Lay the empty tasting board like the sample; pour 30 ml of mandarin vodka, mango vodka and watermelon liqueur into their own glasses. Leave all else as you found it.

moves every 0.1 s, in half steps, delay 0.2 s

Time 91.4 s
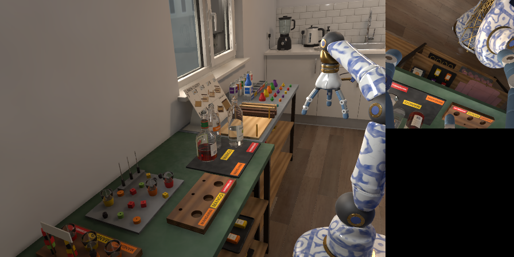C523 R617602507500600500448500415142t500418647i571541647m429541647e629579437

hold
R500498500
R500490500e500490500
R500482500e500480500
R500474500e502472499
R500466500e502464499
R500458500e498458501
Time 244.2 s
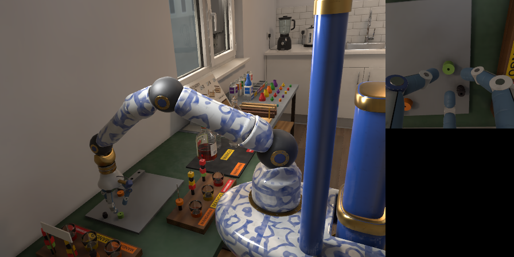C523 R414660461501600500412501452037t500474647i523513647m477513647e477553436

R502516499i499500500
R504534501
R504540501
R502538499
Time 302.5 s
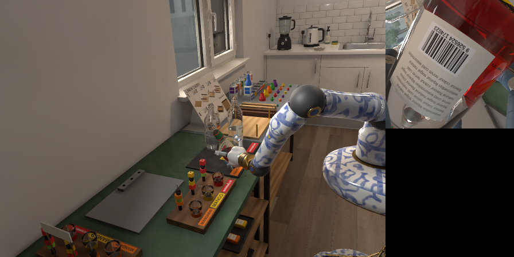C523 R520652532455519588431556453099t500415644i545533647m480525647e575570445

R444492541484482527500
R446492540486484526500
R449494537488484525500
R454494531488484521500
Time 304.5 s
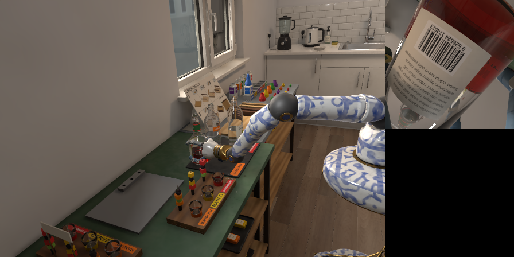C523 R486655554429513569432510428112t500403639i546530646m471528647e568583474

R505504502501500497500i507487499m499498500
Rt500497497i508491500m504497500
R508506504502500499500t500501500i509495501
Ri509498501
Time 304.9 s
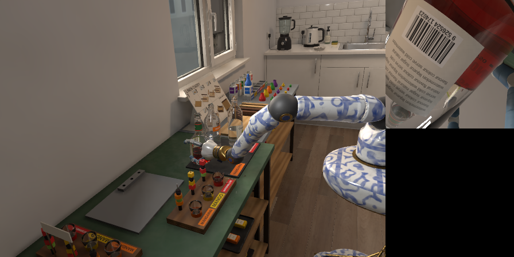C523 R485655553428512569432509427129t500383623i546523646m462530647e568584474

Rt500500499i508501501
Ri505503500
Ri502503499
Ri498501498
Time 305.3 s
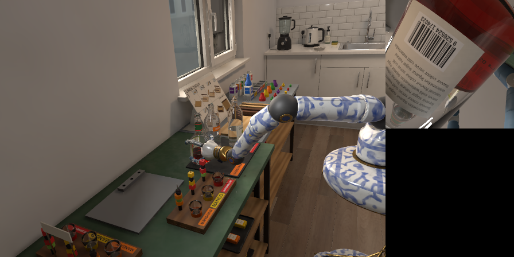C523 R486655553428511569432509427128t500386625i550527648m465529647e568584474

R500502500i496499497
R493498492i495497497
R487494486i494495498
R487494488t500498498i498497500m499498500
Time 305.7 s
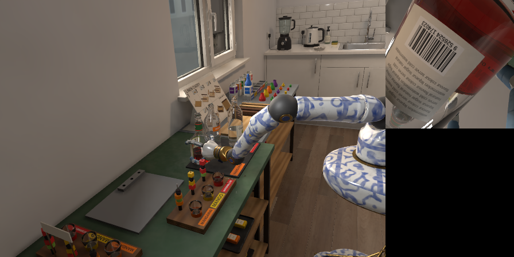C523 R486656554429512569432510428127t500387625i548529645m465529647e568585475

R494496487t500499499i501500502
R510496475t500499500i503501502m499498500
R532496464t500501501
R559492463500502500500i501501501m499499500
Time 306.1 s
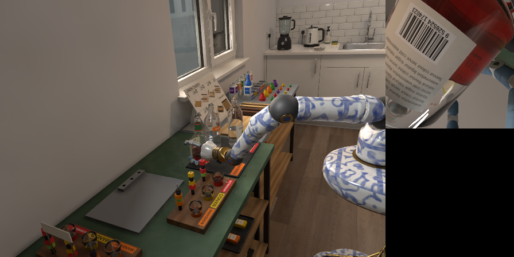C523 R485655551429512569432510428125t500385624i545526645m464527647e568584473

R579486471501506502500t500502502m498498500e510460461
R592484489501516504500t500502501m498497500
R598482508503524508500t500502501
R598480527503528509500
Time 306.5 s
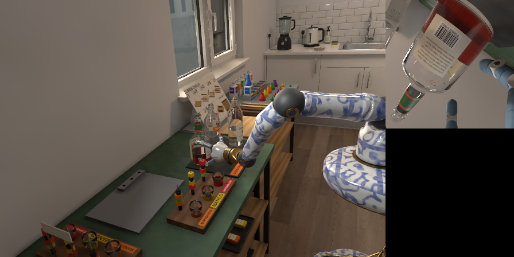C523 R499653543431512571430510430126t500387626i547527647m463525647e569577466

R597480540503528509500t500501500
R595480547503528509500m499499499
R591478549503528509500
R587478548503528509500e501494510
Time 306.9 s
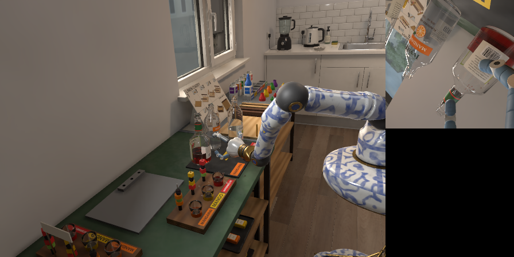C523 R521648550445506583417506445124t500389627i547527647m462523647e571572464

R577478545503524509500
R569480541503522508500
R557484535502518506500
R530492519501510504500
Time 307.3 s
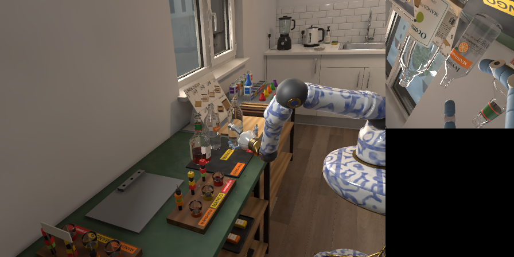C523 R539643561461502592408501461124t500390627i547527647m461522646e571570467

R511498507
hold
hold
Rt500507507i492495500
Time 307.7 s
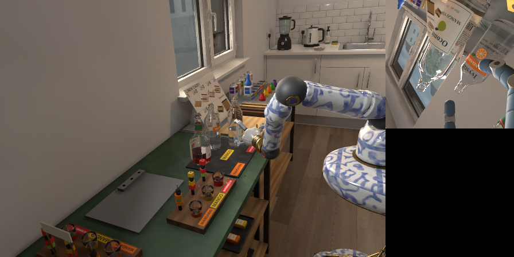C523 R545642564467500594406500467124t500390627i547527647m461522646e571569470

Rt500522516
Rt500523516
Rt500516510
hold
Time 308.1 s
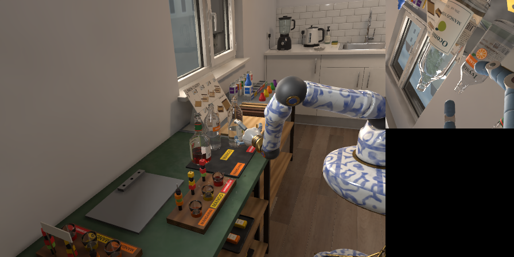C523 R545642564467500594406500467110t500403638i541524647m461522646e571569470

hold
Rt500499500
hold
Rt500498500
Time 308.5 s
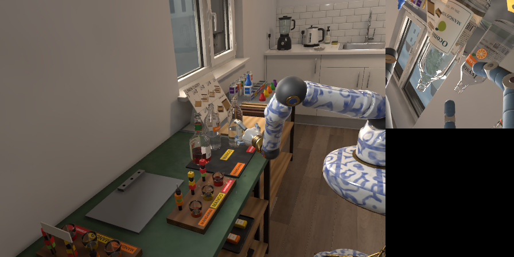C523 R545642564467500594406500467102t500413645i539523647m461522646e571569470

Rt500499500
hold
hold
R490498525
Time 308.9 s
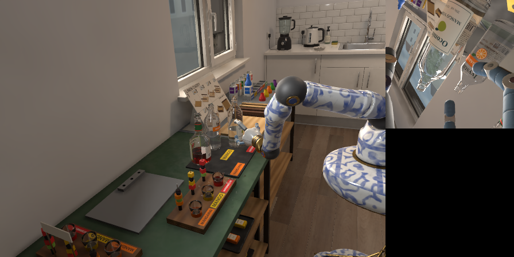C523 R545642564467500594406500467103t500411644i539523647m461522646e571569470

R480498551
R472498567
R471498574
R474498571
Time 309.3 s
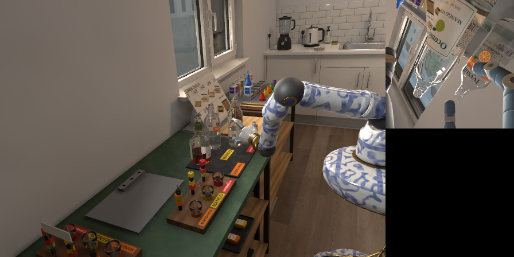C523 R542642572467500595405500467103t500411644i539523647m461522646e571570473

R476498564
R480498553
R487500543
R501500534
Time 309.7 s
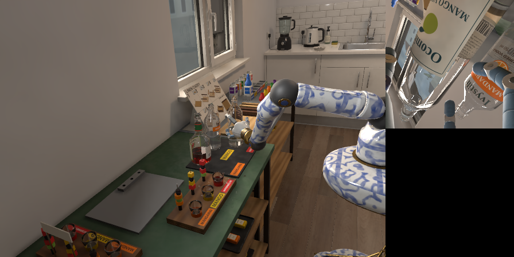C523 R536642587467500595405499467103t500411644i539523647m461522646e571574483

R514500527
R512498515
R504498505502500499500
Rm500499501
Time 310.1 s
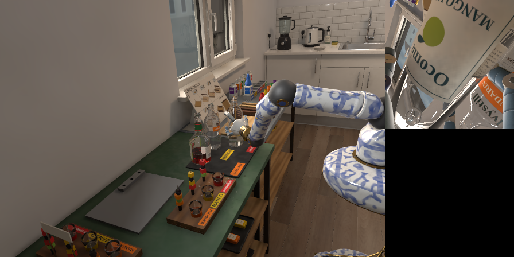C523 R536642594467500594406499467104t500411644i539523647m461523646e571576488

hold
Rt500509502m508494501
Rt500514504m514490500
Rt500527507i491495499m509493499
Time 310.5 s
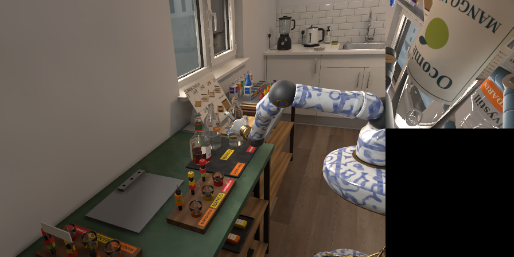C523 R536642594467499594406500467103t500412645i539523647m461523647e571576489

Rt500528505i493496500m511492498
Rt500526502m507494497
Rt500531501i495496500m505492496
Rt500537499i493491499m502489496
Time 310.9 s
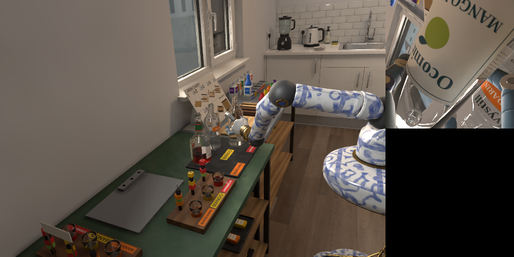C523 R536641594467499595405500467080t500434650i535522647m470521648e571576489

Rt500537497i491486498m499485496
Rt500537496i490478496m500481495
Rt500537496i488474495m503479496
Rt500536494i488474494m506477496
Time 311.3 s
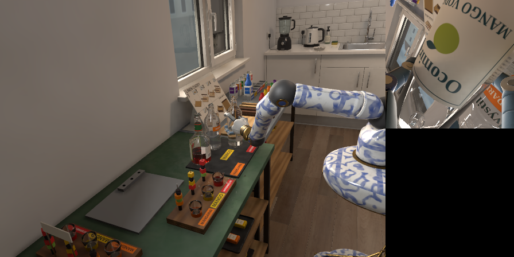C523 R537642594467500594406501467078t500444651i534527647m468527646e571576489

R499500498
hold
hold
hold
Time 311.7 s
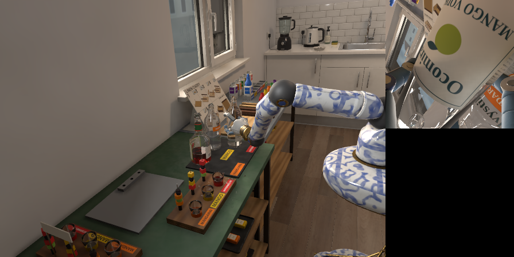C523 R536641594467500594406500467077t500445650i533527647m468526646e571576489

hold
R502500499500500500500
hold
hold
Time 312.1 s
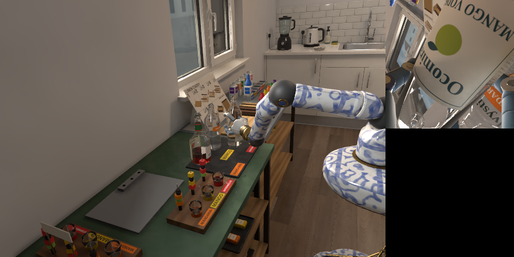C523 R536642594467500594406500467077t500445650i533528647m468526646e571576489

R502482499
R502466493e503474484
R502466463504502492500e500474462
R500482428505502483500
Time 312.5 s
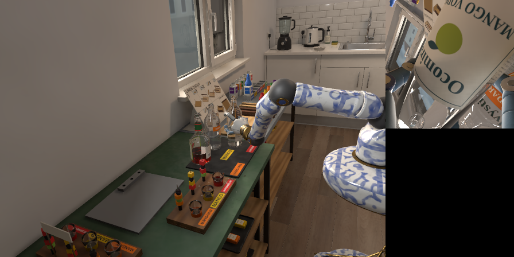C523 R536640594467500594406500467077t500445650i533528647m468526646e571575488

R501492404507502477500
R502494396509504471500
R500498392508504470500
R498500391508504470500
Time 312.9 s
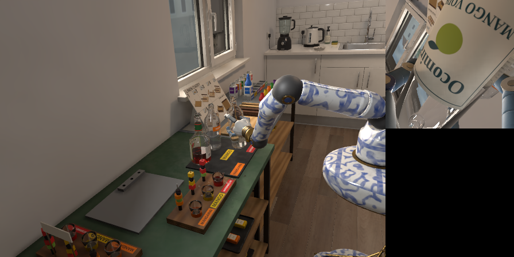C523 R537637577468501595406515468077t500445650i533528647m468526646e571569477

R499502392508506470500
R499504392508506470500
R498508391508504468500
R496512391510504467500
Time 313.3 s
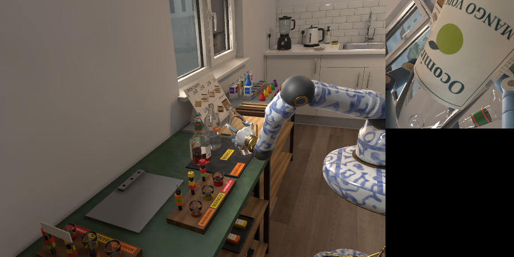C523 R537638553471501596411537473077t500445650i533528647m468526646e573566460

R492520393510504467500
R491526395508504468500
R492530397508504468500
R487532396510504467500
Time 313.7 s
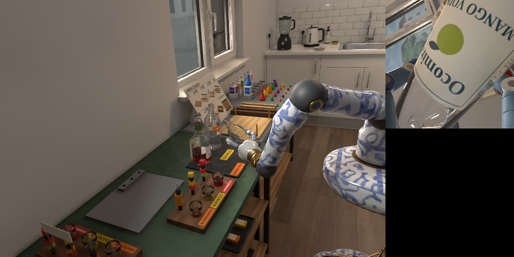C523 R537642529473501596422559478077t500446650i533528647m468526646e576566446

R484536400510504467500
R485538403509502465500
R487534414509502465500
R487530426508502463500
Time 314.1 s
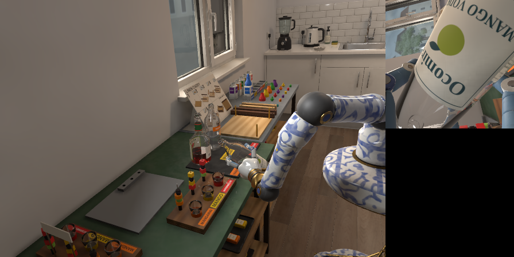C523 R534650507476500597437576485077t500446650i532529647m468527646e578573437

R488524443508502463500
R491518456506500464500
R494514466505500466500
R496512470506500468500i501486500m500489501
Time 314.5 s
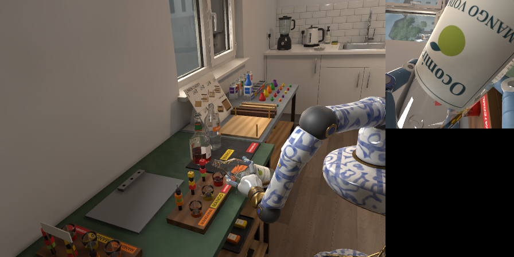C523 R532656492478499598459591491077t500446649i532529647m467527646e578581431

R495508474505500473500i500480499m500482501
R495506480505498477500t500531495i496478498m503478501
R498502488504498486500t500526495i489474496m507476499
R499498496500500494500t500525495m508476498
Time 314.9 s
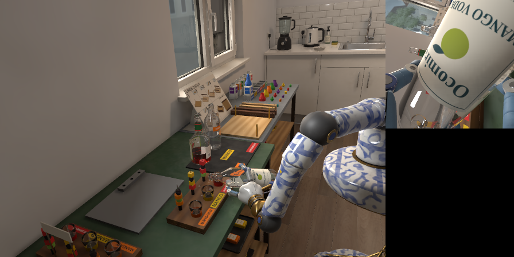C523 R531659485478500598478598495078t500450649i533533647m467530647e578585430

R500496500499500496500t500524495
hold
R501498502501500496500
R501508502501500491500
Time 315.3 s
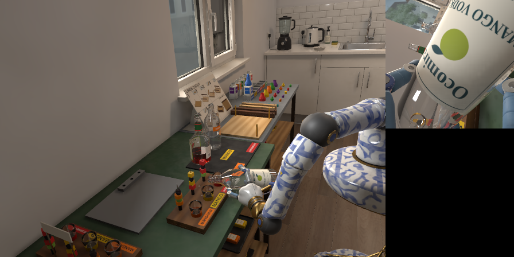C523 R531660485477500597482598496077t500449648i531531646m467528648e578586430

R501514504502500487500
R501506504502500487500
R503494501502500489500
R503488501502500489500
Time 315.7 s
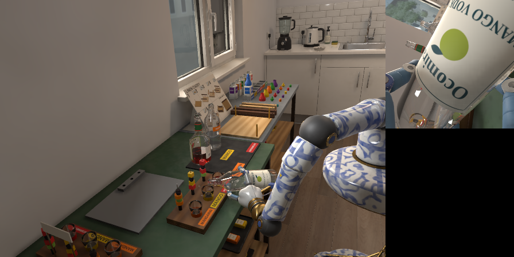C523 R531662485477500597488599497076t500448648i531531646m467528648e578588430

R503486501500500489500
R503488501500500489500
R500488500501500491500
R500490500501500491500
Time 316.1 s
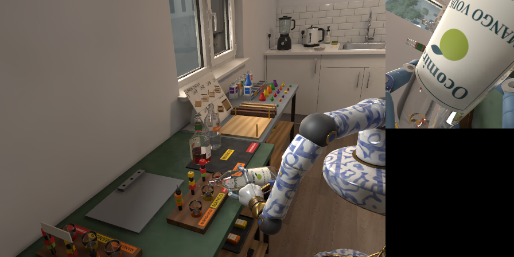C523 R531660485477500597494600499076t500448648i531531646m467528648e578586430

R502492499
R502494499501500496500
hold
hold
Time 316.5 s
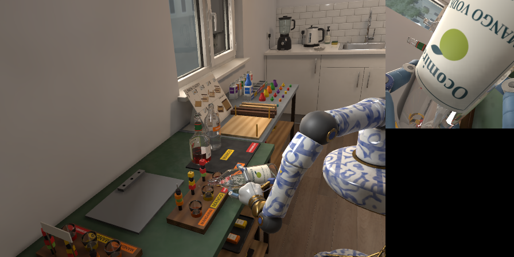C523 R531659485477500597498600499076t500448648i531531646m467528648e578585430

hold
hold
hold
R500496500501500496500
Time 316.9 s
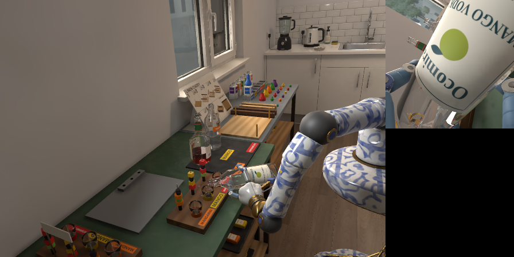C523 R531659485477500597499600500076t500448648i531531646m467528648e578585430

hold
hold
R503496501
R503494501
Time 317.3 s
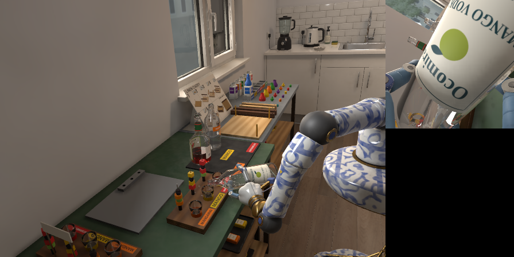C523 R531659485477500597500600500076t500448648i531531646m467528648e578585430

R500494500499500496500
R500494500
R500494500501500496500
hold
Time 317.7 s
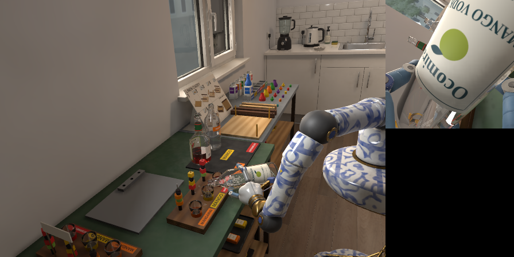C523 R531659485477500597500600500076t500448648i531531646m467528648e578584430

hold
hold
hold
hold
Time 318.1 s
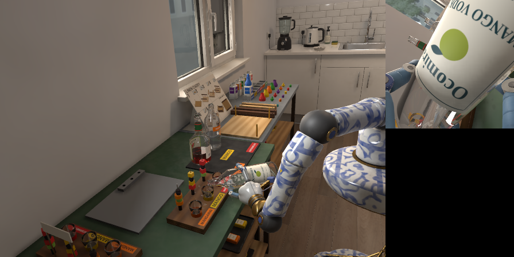C523 R531658485477500597501600500076t500448648i531531646m467528648e578584430

hold
hold
hold
hold
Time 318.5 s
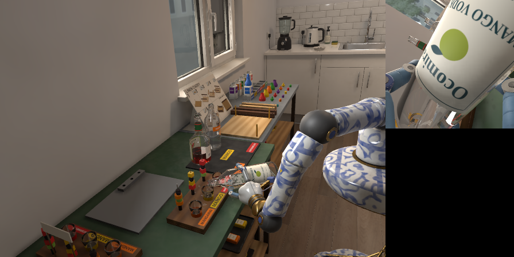C523 R531658485477500597501600500076t500448648i531531646m467528648e578584430

hold
hold
hold
hold
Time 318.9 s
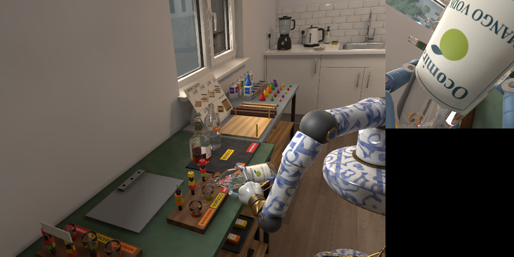C523 R531658485477500597501600500076t500448648i531531646m467528648e578584430

hold
hold
hold
hold
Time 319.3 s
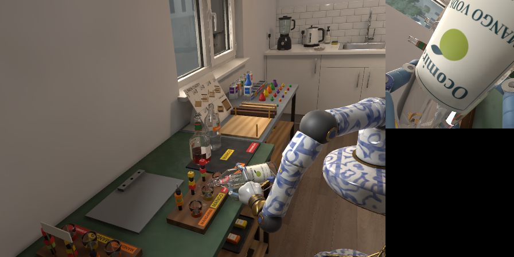C523 R531658485477500597501600500076t500448648i531531646m467528648e578584430

hold
hold
hold
hold
